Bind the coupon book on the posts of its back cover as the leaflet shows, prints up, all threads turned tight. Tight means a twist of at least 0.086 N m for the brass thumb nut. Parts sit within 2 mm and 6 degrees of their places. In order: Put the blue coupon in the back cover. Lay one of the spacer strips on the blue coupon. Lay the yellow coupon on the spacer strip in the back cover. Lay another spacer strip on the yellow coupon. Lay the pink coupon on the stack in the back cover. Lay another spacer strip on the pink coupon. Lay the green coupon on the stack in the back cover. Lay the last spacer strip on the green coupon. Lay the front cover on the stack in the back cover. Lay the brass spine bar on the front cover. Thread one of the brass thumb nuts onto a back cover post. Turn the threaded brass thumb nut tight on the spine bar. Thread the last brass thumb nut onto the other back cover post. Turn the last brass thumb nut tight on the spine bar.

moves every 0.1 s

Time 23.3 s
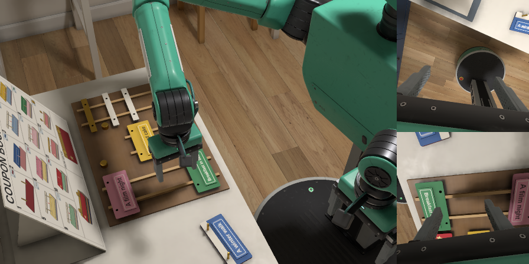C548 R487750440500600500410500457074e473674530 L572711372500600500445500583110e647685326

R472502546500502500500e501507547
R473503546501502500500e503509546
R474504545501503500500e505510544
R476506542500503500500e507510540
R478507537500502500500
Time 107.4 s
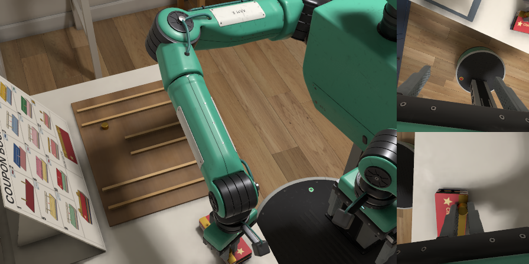C548 R518758389500600500429500429016e488679475 L572711372500600500445500583110e647685326

R500504502500559501500e506491496
R500504502500559501500e506491496
R500504502500559501500e506491496
R500504502500558501500e507489496
R500504502500558501500e508488496
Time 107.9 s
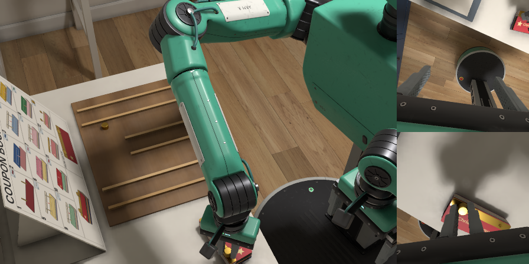C548 R517758389500600500410500543016e492672474 L572711372500600500445500583110e647685326

R500504502500559501500e509488495
R500504503500559501500e510487495
R500504503500559501500e511487494
R500504503500559500500e513486493
R500504503500558500500
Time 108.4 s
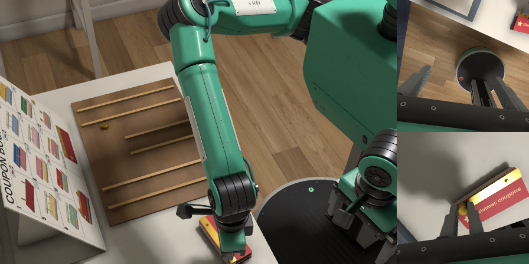C548 R517758389500600499500501600016e497663472 L572711372500600500445500583110e647685326

R500504503501558501500
R500504502501555501500
R500504502501534501500
R500504502500512500500
hold
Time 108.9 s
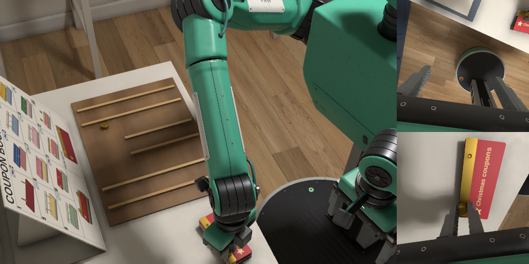C548 R517758390500600500568500574016e503657470 L573711372500600500445500583110e646685326

hold
R500504502500500500510
hold
hold
hold
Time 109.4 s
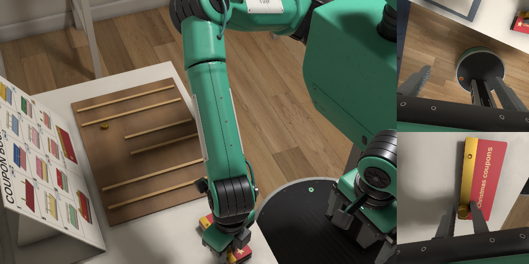C548 R517760390500600500568500574026e503657469 L572711372500600500445500583110e646685326

R501498502500496500500
R501497501500476500500
R501497501500455500500
R500497501500445500500
R500497501500443500500
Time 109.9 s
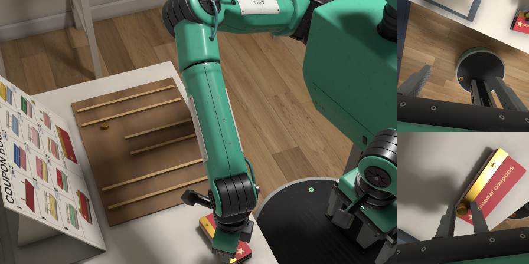C548 R517759390500600500516500599026e499662471 L572711372500600500445500583110e647685326

R501498501500444499500
R501499501500444499500
R500499501500444500500
R500499501500444500500e492514502
R501499501500444499500
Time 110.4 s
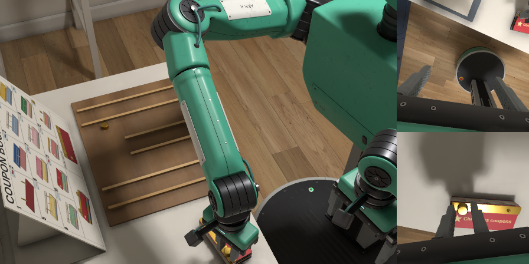C548 R517758390500600500420500560026e492670474 L572711372500600500445500583110e647685326

R501499501500444499500
R500500502500443500500
R500500502500443500500
R501499501500444499500e496512501
R501499501500444499500
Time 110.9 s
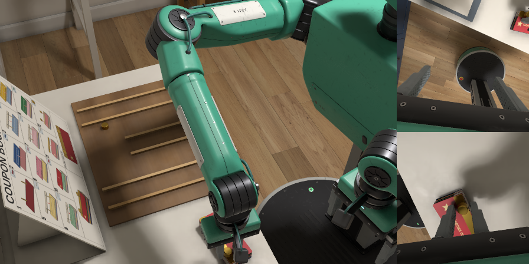C548 R518758390500600500409500458026e489678475 L572711372500600500445500583110e647685326

R500499501500444500500
R500500501500444500500
R500500502500443499500e497510500
R500499502500443499500
R501499501500444500500
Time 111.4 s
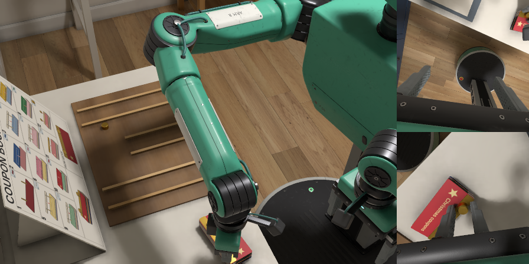C548 R517758390500600500496500400026e487683476 L572711372500600500445500583110e647685326

R501499501501444500500
R501499501501444499500
R500500501500444499500
R500499501500444500500e499506500
R500499502500447500500
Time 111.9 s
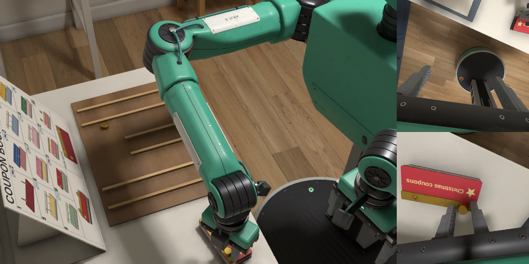C548 R517758390500600500586500449026e485688476 L572711372500600500445500583110e647685326

R501499501500467500500
hold
R500499501500499500500
hold
R500499502500500500473
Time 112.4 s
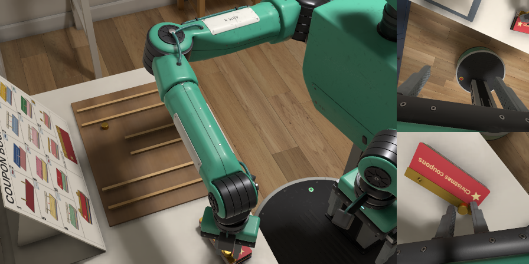C548 R517758390500600500597500476026e485689476 L572711372500600500445500583110e647685326

hold
hold
R501499501
R501499501499504500500
R501499501499524500500
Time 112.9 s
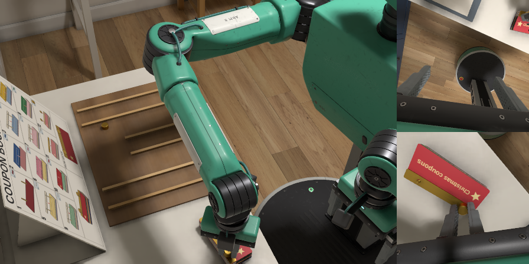C548 R518758390500600500595500469017e485689476 L572711372500600500445500583110e647685326

R500500501500545500500
R500501501500554501500e503493498
R500501501500556501500
R500501502500556501500
R500501502500555501500
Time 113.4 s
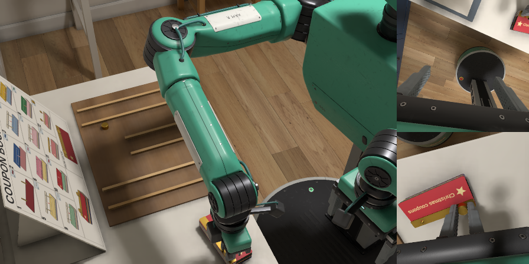C548 R518758390500600500522500402017e486686476 L572711372500600500445500583110e647685326

R500501502500555501500e503492498
R500501502500556501500
R500501502500556501500
R500501502500556501500e504491498
R500501502500556501500
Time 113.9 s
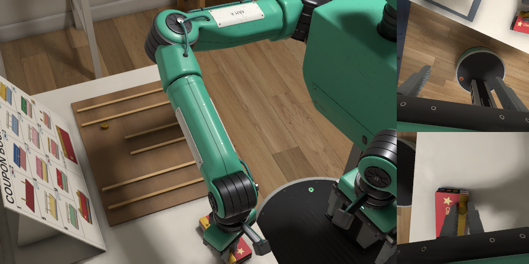C548 R518758390500600500424500434017e488680475 L572711372500600500445500583110e647685326

R500501502500555501500
R500501502500555501500
R500502502500556501500e507487496
R500502502500556501500
R500501502500556501500
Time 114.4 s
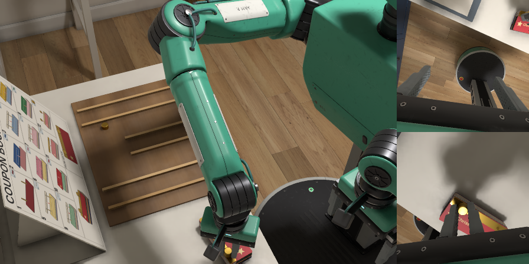C548 R518758390501600500406501535017e491674474 L572711372500600500445500583110e647685326

R500501502500556501500
R500501502500555501500
R500501502500555501500
R500501502501556501500
R500501502501556501500e514485492
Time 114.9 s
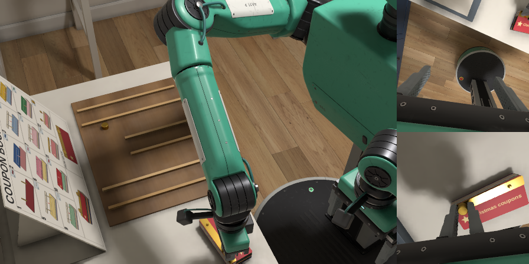C548 R518758389501600500486500599017e494667473 L572711372500600500445500583110e647685326

R500501502501556501500
R500501502501556501500
R500501502500551501500
R500501502500531501500
R500501502501511500500
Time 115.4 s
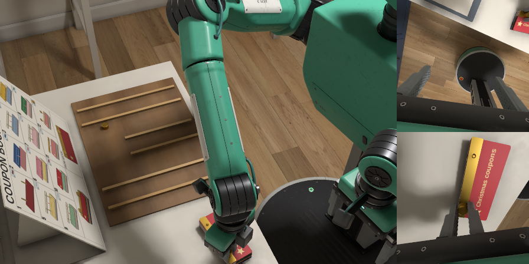C548 R518759389500600500562500578017e501659470 L573711372500600500445500583110e647685326

hold
hold
R500501502500499501510
hold
hold
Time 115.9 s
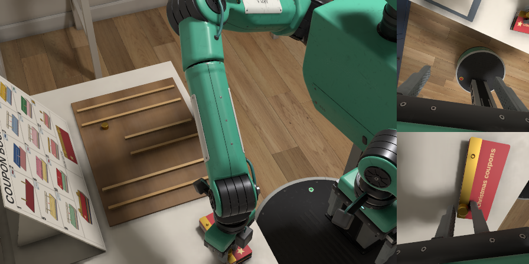C548 R518759390500600500563500578027e502658470 L572711372500600500445500583110e646685326

hold
R500499501500496500500
R501498501500476499500
R501496501500455499500
R500496501500446500500
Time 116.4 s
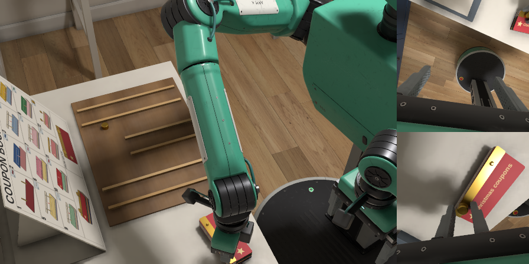C548 R518758389500600500521500598027e499662471 L572711372500600500445500583110e647685326

R500497501500444500500
R501498501500444499500
R501499501500444499500e491515502
R500499501500444500500
R500499501500444500500
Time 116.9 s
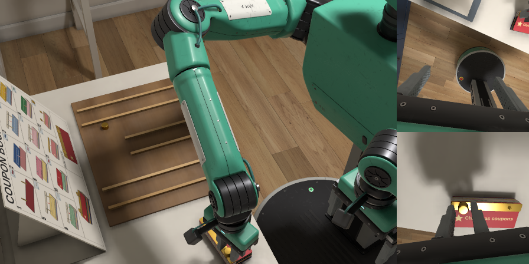C548 R518758389500600501424499564027e493670473 L572711372500600500445500583110e647685326

R500499502500444499500
R501500501500444499500
R501499501499444499500
R500499501500445500500e496510501
R500499502500445500500
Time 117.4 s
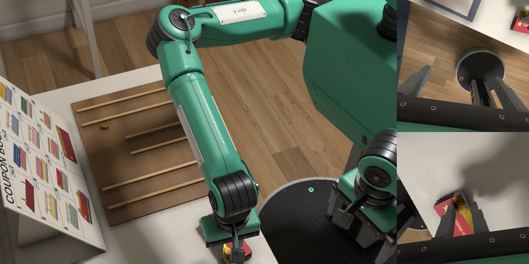C548 R518758389500600500407500464027e489677475 L572711372500600500445500583110e647685326

R501499501500444499500
R500500501500444499500
R500500502500444500500
R500499501500444500500e498509500
R501499501500444499500
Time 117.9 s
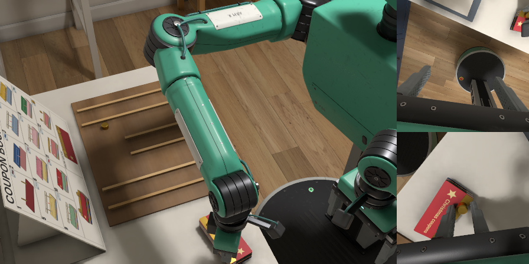C548 R518758389500600500488500401027e487683476 L572711372500600500445500583110e647685326

R501499501500444499500
R500499502500444500500
R500500502500444500500e499507499
R501499501500444500500
R501498501500444500500
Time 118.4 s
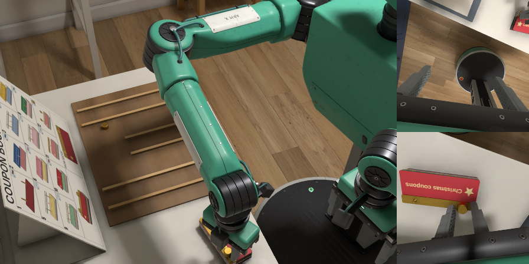C548 R518758389500600500582500443027e485688476 L572711372500600500445500583110e647685326

R501499501501448500500
R500500501501468500500
R500499501500489500500
hold
hold
R501499501500501500473
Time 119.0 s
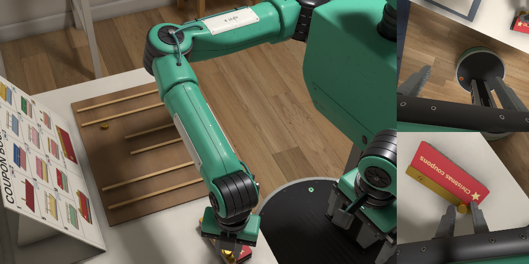C548 R518758389500600500598500479027e485690476 L572711372500600500445500583110e647685326

hold
hold
R500499502
R500500502499504500500
R500500501499524500500
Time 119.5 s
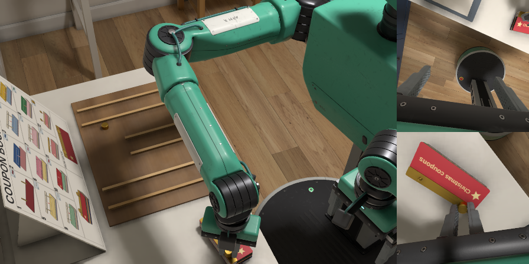C548 R518758389500600500597500476016e485690476 L572711372500600500445500583110e647685326

R500501501500545500500e502494499
R500501501500554500500
R500502501500556501500
R500502501499556501500
R501502501499556501500
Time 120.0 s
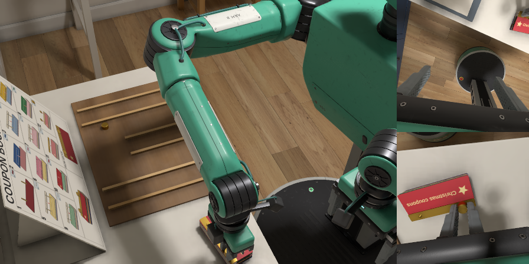C548 R518758390500600500534500406016e486686476 L572711372500600500445500583110e647685326

R501502501500556500500e503493498
R501502501499556500500
R501502501499556501500
R500502501500556501500
R500502501499556500500
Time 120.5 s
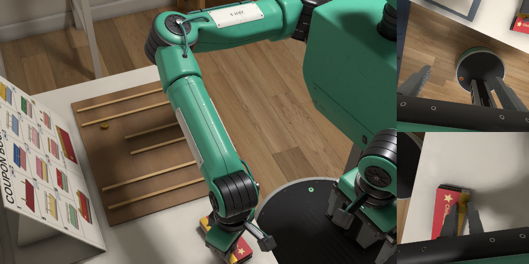C548 R518758390500600501433500425016e488681475 L572711372500600500445500583110e647685326

R500502501499556501500e504491498
R500502501499556501500
R500502500500556501500
R500502501500556501500e507488496
R500502501499557501500
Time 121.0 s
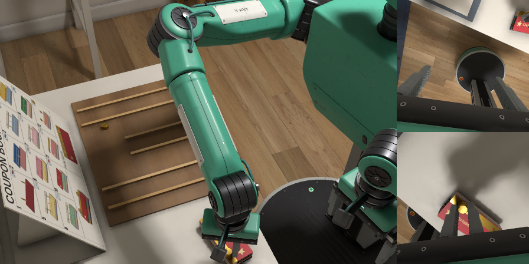C548 R518758390501600500403500523016e490675474 L572711372500600500445500583110e647685326

R499502501500557501500
R499502501500556501500
R499502501500556501500e510486494
R499502502500556501500
R499502502500556501500
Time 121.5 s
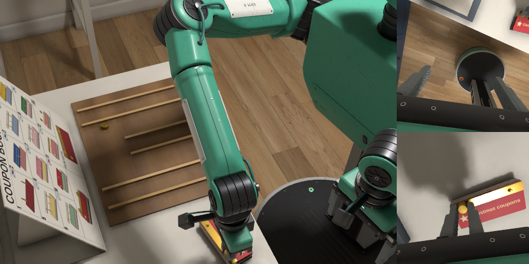C548 R518758389501600499475501597016e494667473 L572711372500600500445500583110e647685326

R499502502501556501500
R499502502501556501500
R499502502500552501500
R499502502500533501500
hold
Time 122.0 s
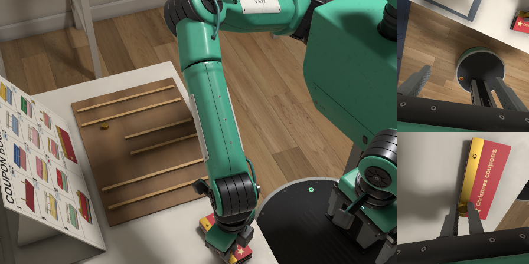C548 R518758389500600500562500579016e500660471 L573711372500600500445500583110e647685326

hold
hold
R500502503500500500511
hold
hold
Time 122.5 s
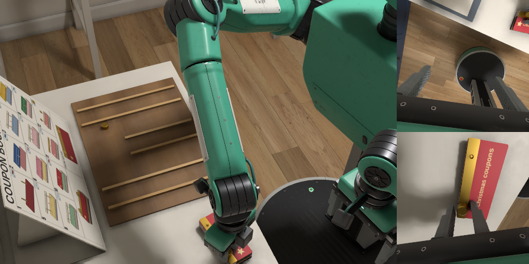C548 R518759390500600500563500577027e500660471 L572711372500600500445500583110e646685326

R500499501
R500498501500487500500
R500498502500464500500
R500498502500448500500
R499498502500444500500
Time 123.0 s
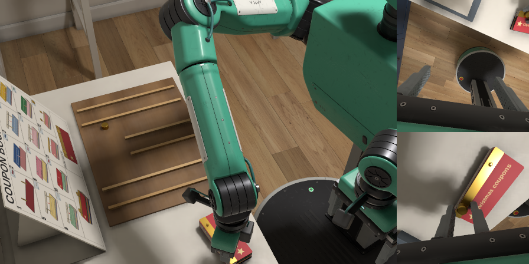C548 R518758390500600500521500598027e497664472 L572711372500600500445500583110e647685326

R499499502500444499500
R501499501500444499500e491516502
R500499501500444500500
R501499501500444500500
R500499502500444500500
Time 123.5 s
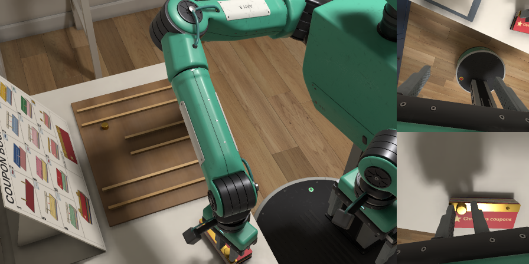C548 R517758390500600500424500564027e491672474 L572711372500600500445500583110e647685326

R500500502500444499500
R501500501500444499500
R501499501500444500500e496511501
R500499501500444500500
R500499501500444499500
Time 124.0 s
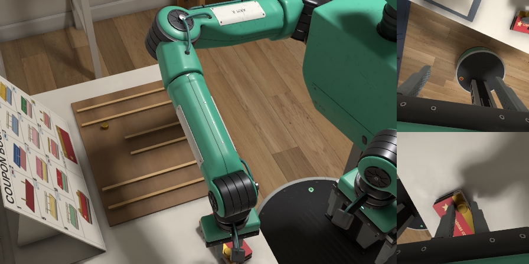C548 R517758390500600500407500463027e488679475 L572711372500600500445500583110e647685326

R500499501500444499500
R500499502500444500500e498509499
R501499502500444500500
R501499501500444499500
R500500501500444499500
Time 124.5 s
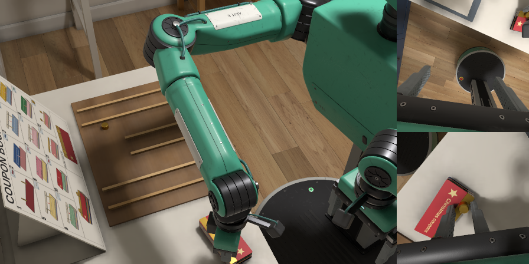C548 R517758390500600500489500401027e486685476 L572711372500600500445500583110e647685326

R500500501500443500500
R501499502500443500500e500508497
R501498501500444499500
R500499501500444500500
R500500501500444500500
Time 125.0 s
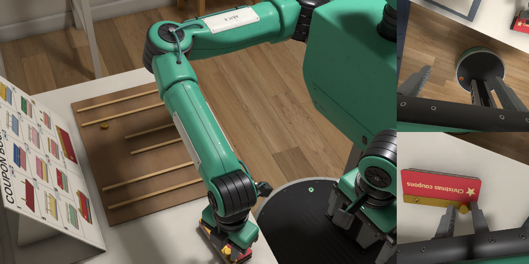C548 R517758390500600500583500444027e485689477 L572711372500600500445500583110e647685326

R501499501501457500500e501503498
R500499501500480500500
R500499502500495500500
hold
hold
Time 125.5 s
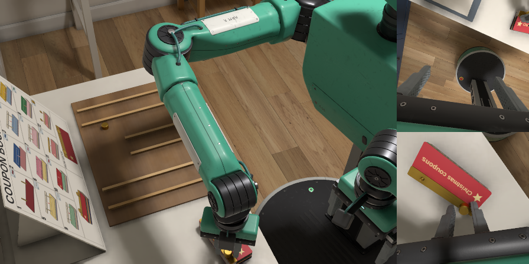C548 R517758390500600500598500481027e485690477 L572711372500600500445500583110e647685326

R501499501500501500473
hold
hold
hold
R500499501500513500500
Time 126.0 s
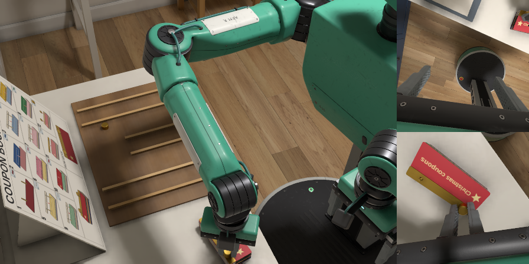C548 R517758390500600500597500477017e485690476 L572711372500600500445500583110e647685326

R500500501499536501500
R500501501499551501500
R500501502500555501500
R500501502500556501500e503493497
R500501502500556501500
